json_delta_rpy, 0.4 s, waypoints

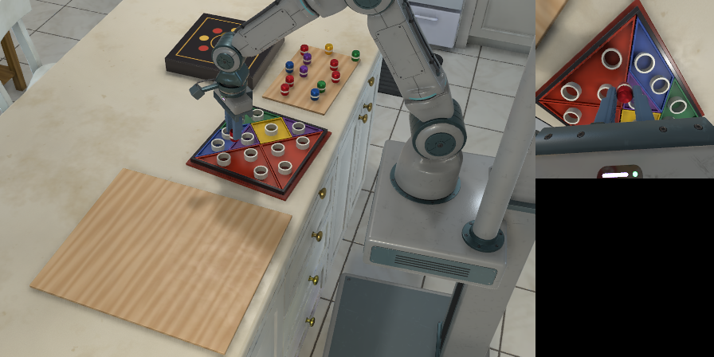R 526 16 81, 1 0 -100, 70 -71 1, 23. Base. Camera 142 1175 1096, 18 -70 -69, -97 -25 0

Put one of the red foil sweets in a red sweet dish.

{"arm": {"position": {"x": 16.0, "y": 40.9, "z": -9.8}, "rotation": {"roll": 0.2, "pitch": -0.2, "yaw": 0.0}, "grip": 0.19}}
